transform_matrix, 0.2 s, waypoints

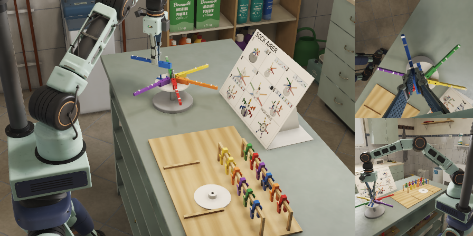R 440 466 1043, -1 -1 -100, 63 78 -2, 7. Base. Camera 3 -1293 1980, 24 80 -55, 96 -28 0
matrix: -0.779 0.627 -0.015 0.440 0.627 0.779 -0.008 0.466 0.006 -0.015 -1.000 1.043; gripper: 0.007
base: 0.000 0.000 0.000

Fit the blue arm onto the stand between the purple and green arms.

matrix: -0.792 0.611 -0.008 0.439 0.611 0.792 0.001 0.487 0.007 -0.004 -1.000 1.012; gripper: 0.000
